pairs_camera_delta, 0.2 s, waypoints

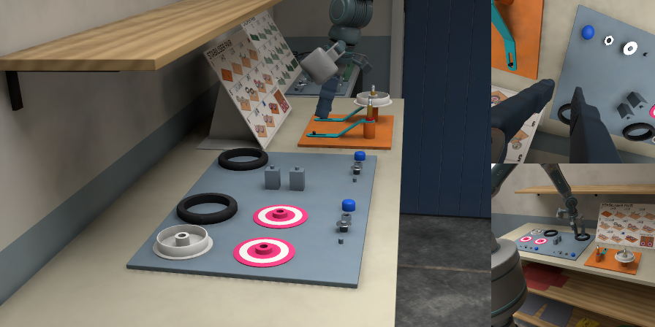R 186 -125 1507, -21 90 39, -22 34 -91, 33. Base. Camera 536, -5 -94 -34

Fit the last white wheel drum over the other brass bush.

position x=-31 y=+23 z=-47 rotation rx=-0.3 ry=-0.2 rz=+0.1 | base forward=+0 left=+0 turn_left=+0.0
